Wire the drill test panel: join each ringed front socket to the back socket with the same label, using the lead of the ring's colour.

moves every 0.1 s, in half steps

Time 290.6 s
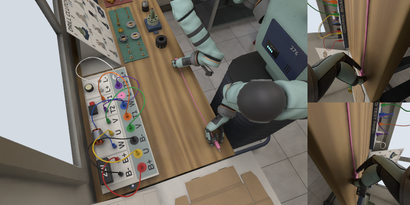C563 R524683398481571568404500473010t512523605i513556605m505536562e518600413 L556684300523570433595500532010t512477604i512444606m505464562e555591298

hold
Rt501506500i501494500 Lt501495500i501507500
Rt501506500i501493500m500500501 Lt500495500i501508499
Rt500506499i501492499 Lt500495500i501509499
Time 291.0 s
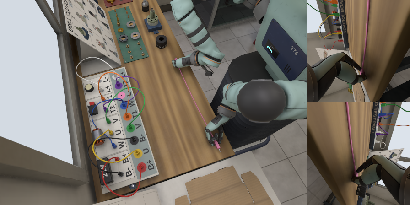C563 R524683398481571568404500473003t513529605i513553606m505536562e518600413 L555683300522570433595501532004t512473605i513447606m505464562e555591298

Rt500506499i501491499 Lt500495500i501510499
Ri501492498 L504500499t500499500i501508499
Rt501509497i502488496m500500498 Lt501495498i502510497
Rt502514494i503483493m500500497 Lt502489496i503514495m500500497
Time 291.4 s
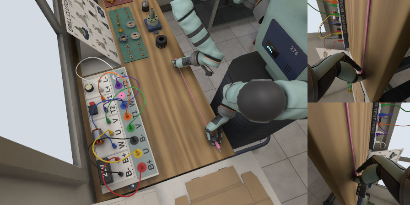C563 R524683398481571568404500473000t512530605i513551607m505536562e518600413 L555683300522570433595501532002t512472605i513451607m505464562e555591298

Rt502515494i503483493 Lt503484494i503515493
Ri503483494m500500497 Li502513494
Rm500500497 Lm500500497
Lt502486495i503515494
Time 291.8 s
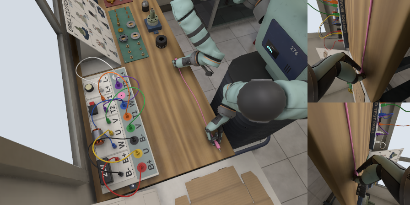C563 R524683398481571568404500473000t513531604i513550606m505536559e518600413 L556683300522570433595501532000t513470604i513451606m505463559e555591298

Rm500500497
R502496501500502500500 L503496499502500501500m500500497
R502490501496502501500 L504490499506500502500
R497478501489504503500t501513496i502485495m500500498e500488534 L497478501511498504500
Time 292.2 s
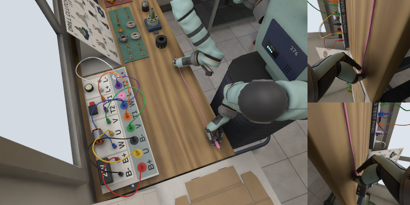C563 R524683398481572567404499474000t513531604i513550606m505537556e518599414 L556683300522572434595501532000t513470604i515451606m505463555e556590297

R487464502480510504500t501508498i502489497m500500498 L487466502518498508500t501491497i500512496m500500498
R477460505473514506500t501507498i502490497m500501498 L478462503526498510500t501495498i499508497m500499498e527474422
R472464504468514507500t501508498i501491497m500501499 L469462505530498512500i500508497m500499499
R468466502468514507500i501491497 L465464504529498513500t502493498i502509497
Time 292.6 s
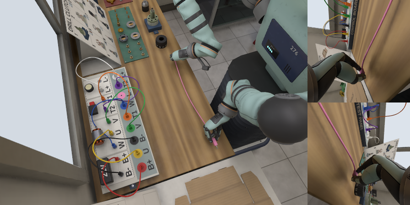C563 R519676398484583553402491484001t513530605i513549606m505537554e520594429 L550676302518584449594501534002t512471604i513451606m505462553e561583283

R465464504468514507500t501509497m500500501 L463464503529498513500i501507498
R463462503468514507500 L462462507527498513500m500500501
R460458502468514507500 L459460510527498513500
R458454501468514507500 L452454512529498513500
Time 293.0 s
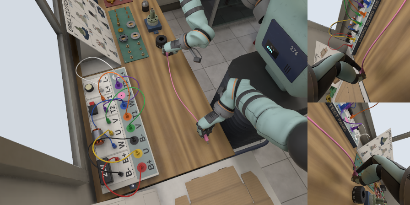C563 R510668398485593533401485498001t513530605i513550606m505537555e525590446 L541668304510594469593502536001t513471604i513450606m505462554e570580269

R454452498468514509500 L443450513531496514500t500493498
R453452498468514509500 L441448515531496514500t500492498i501510497
R453450498468514507500 L445450516531498514500t501491497i502511496m500500499
R454448498467514506500t502511497i502490497 L452452518529498515500t501489497i502512496
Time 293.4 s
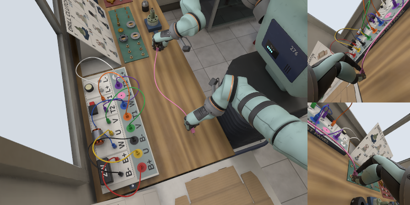C563 R499658397482598511403481513001t513530605i513550606m505537555e532587457 L528657308500600492592503540001t513471604i513451606m505462554e577579260

R459444496467514506500t501509497i501491497 L457454524527498515500t501488496i502513495
R460440494468514507500t501510497i501490497 L461454532529498513500t501486495i502514495m500500499
R463436490468514507500t501509497i501491497m500500499 L465452537529498513500t502485495
R466434487466514508500t501510497i502490497 L468452542529498513500
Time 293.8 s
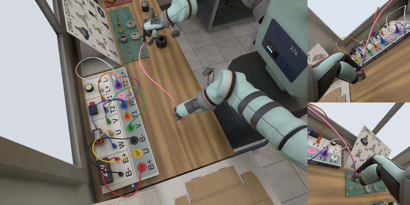C563 R489645395478597489406482528001t513530605i513550606m505537555e537585463 L518647316490599513591503542001t513470604i513451606m505462553e579579258

R466432487466516508500t501512496i502488496 L467454544531498514500t502486495i503515494
R464434487468516507500t501513496i502487496m500500499 L466456548531498514500
R463440484468514507500t502514495i502486495e503486497 L465456552529498513500
R457448482468514509500t502516495i503484494 L460462559529498513500
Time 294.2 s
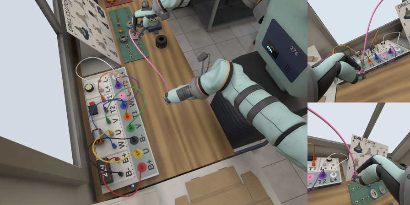C563 R480631391471590468411487543001t513530605i513550606m505537553e540582465 L509637327481592535590502544001t513470604i514451606m505462553e577580260

R452458480468514509500 L454472565531498514500
R452474479471512505500 L448484572529498513500
R455488482477510505500 L444496577525498512500e451536549
R448504477479510506500 L441508574524498512500e452542552
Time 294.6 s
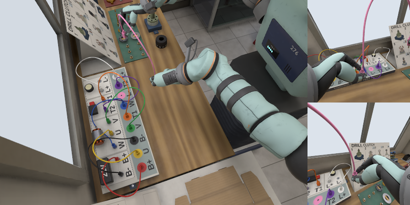C563 R469625386464580452416494554000t513530605i514549606m505537553e537583462 L497634344472580553589501546001t513470604i515451606m505462553e568586268

R432514468477510505500 L437520560520498510500e457550549
R422524463482508505500 L434528538514498509500
R420534460489506503500 L433538514509498505500
R426542462493504502500 L431546499
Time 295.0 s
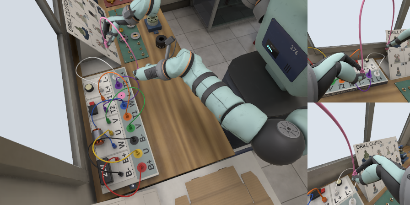C563 R452630379459572444420500559000t513531605i514549606m505537553e528589451 L481640353468572561588500547001t513470604i515451606m505462553e560596278

R436546465497502503500 L429550492503500503500
R450556474e471538447 L436548490
R464570480499500502500t503516494e477542455 L449544488
R475576486e479550460 L462538488
